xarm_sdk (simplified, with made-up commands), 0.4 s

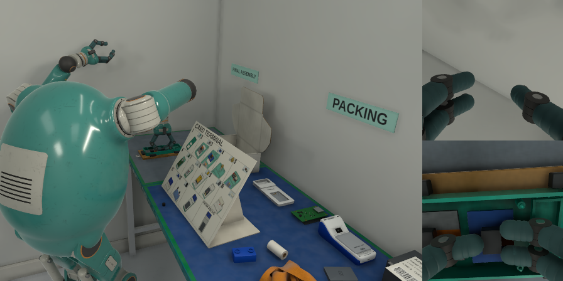R 555 -24 16, -1 0 -100, 72 -70 0, 13, tips 0 -16 129, 12 14 130, -12 14 130. L 566 279 491, 95 -19 23, -7 61 79, 33, tips 0 26 146, 12 -24 147, -12 -25 147. Base. Camera -792 -803 659, 87 34 -35, 37 -93 4
right.set_servo_cartesian([554.5, -23.6, 16.1, -179.9, 0.4, 45.7])
right.set_gripper_position(87)
right.move_thumb(0.0, -16.0, 129.1)
right.move_index(11.5, 14.0, 130.3)
right.move_middle(-11.5, 13.8, 129.7)
left.set_servo_cartesian([566.4, 279.1, 491.2, 73.7, 34.6, 69.0])
left.set_gripper_position(222)
left.move_thumb(0.0, 25.5, 145.8)
left.move_index(11.5, -24.4, 146.7)
left.move_middle(-11.5, -24.7, 146.7)
base.move(0.0, 0.0, 0.0)

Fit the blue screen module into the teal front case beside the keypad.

right.set_servo_cartesian([555.0, -22.1, 14.1, -179.7, 0.1, 45.2])
right.set_gripper_position(66)
right.move_thumb(0.0, -15.1, 129.2)
right.move_index(11.5, 12.6, 129.7)
right.move_middle(-11.5, 12.6, 129.7)
left.set_servo_cartesian([566.9, 279.1, 491.0, 73.7, 34.6, 69.0])
left.move_thumb(0.0, 25.2, 145.8)
left.move_middle(-11.5, -24.3, 146.7)
base.move(0.1, -0.1, 0.0)
